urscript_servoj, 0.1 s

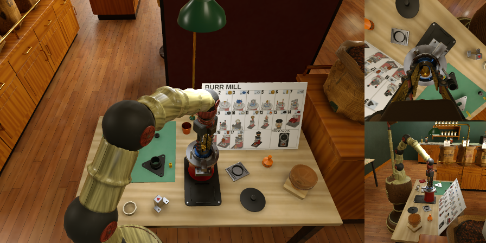R joints 62 8 27 90 0 55 106, 290 -492 210, 0 0 -100, -21 98 1, 35. Torso joints 144. Base. Camera -230 -119 1084, 59 -31 -75, -47 -88 -1
servoj([1.0870, 0.1367, 0.4779, 1.5757, 0.0025, 0.9529, 1.8455])
rq_move(188)
set_torso([0.144])
set_base([0.000, 0.000, 0.0000])

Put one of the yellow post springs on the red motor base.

servoj([1.0836, 0.1241, 0.4687, 1.5755, 0.0010, 0.9673, 1.8367])
